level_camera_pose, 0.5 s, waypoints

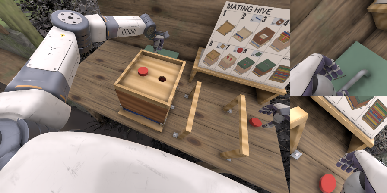R 581 503 201, 0 100 -1, 40 1 91, 66, tips 15 6 125, 21 87 126, 4 87 125, -12 88 122, -28 90 109. L 83 438 654, 3 100 5, -57 5 -82, 35, tips 15 -22 124, 21 -72 126, 4 -72 125, -13 -73 122, -28 -75 109. Base. Head 19 57. Camera 571, 0 84 55, 100 0 0
R645626300500600499540501591066t500500500i500500500m500500500r500500500l500500500 L521610414503600505443505418035t500500500i500500500m500500500r500500500l500500500 B500500500 E500500

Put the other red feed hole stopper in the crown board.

R645636301500600500541500591066 L521610414503600505443505418036
